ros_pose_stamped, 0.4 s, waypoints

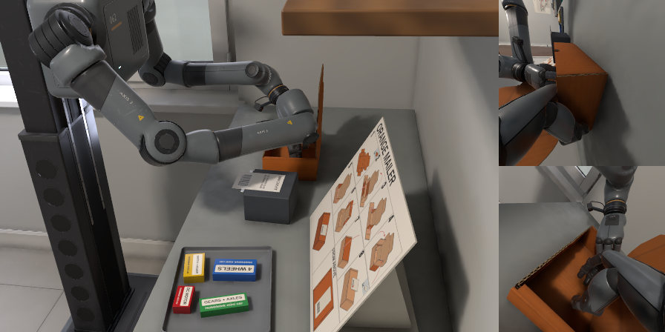R 519 81 22, 11 -3 -99, -13 99 -4, 32, tips 17 24 123, 26 76 125, 6 69 125, -13 40 67. L 546 218 25, 76 2 -65, -5 100 -2, 3, tips 14 -36 122, 24 -55 124, 6 -56 122, -14 -43 56. Base. Camera 674 -1239 778, -18 84 -50, 98 18 -5
right_pose: {position: {x: 0.5193, y: 0.0813, z: 0.0220}, orientation: {x: -0.067, y: 0.996, z: -0.017, w: 0.052}}
right_gripper: {position: 0.0316}
right_thumb: {thumb_x: 0.0168, thumb_y: 0.0243, thumb_z: 0.1233}
right_index: {index_x: 0.0262, index_y: 0.0760, index_z: 0.1252}
right_middle: {middle_x: 0.0056, middle_y: 0.0688, middle_z: 0.1248}
right_ring: {ring_x: -0.0131, ring_y: 0.0405, ring_z: 0.0667}
left_pose: {position: {x: 0.5457, y: 0.2180, z: 0.0247}, orientation: {x: -0.026, y: 0.907, z: 0.001, w: 0.419}}
left_gripper: {position: 0.0031}
left_thumb: {thumb_x: 0.0144, thumb_y: -0.0363, thumb_z: 0.1223}
left_index: {index_x: 0.0243, index_y: -0.0554, index_z: 0.1237}
left_middle: {middle_x: 0.0056, middle_y: -0.0563, middle_z: 0.1223}
left_ring: {ring_x: -0.0136, ring_y: -0.0431, ring_z: 0.0560}
base: {forward: 0.0000, left: 0.0000, turn_left: 0.000}

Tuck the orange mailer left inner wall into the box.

right_pose: {position: {x: 0.5515, y: 0.0830, z: 0.0184}, orientation: {x: -0.115, y: 0.992, z: -0.018, w: 0.057}}
right_gripper: {position: 0.0273}
right_thumb: {thumb_x: 0.0169, thumb_y: 0.0244, thumb_z: 0.1233}
right_index: {index_x: 0.0250, index_y: 0.0669, index_z: 0.1239}
right_middle: {middle_x: 0.0056, middle_y: 0.0690, middle_z: 0.1249}
right_ring: {ring_x: -0.0132, ring_y: 0.0405, ring_z: 0.0668}
left_pose: {position: {x: 0.5629, y: 0.2255, z: 0.0196}, orientation: {x: -0.074, y: 0.905, z: 0.023, w: 0.418}}
left_gripper: {position: 0.0000}
left_thumb: {thumb_x: 0.0203, thumb_y: -0.0672, thumb_z: 0.1073}
left_index: {index_x: 0.0233, index_y: -0.0404, index_z: 0.1167}
left_middle: {middle_x: 0.0056, middle_y: -0.0427, middle_z: 0.1150}
left_ring: {ring_x: -0.0136, ring_y: -0.0427, ring_z: 0.0564}
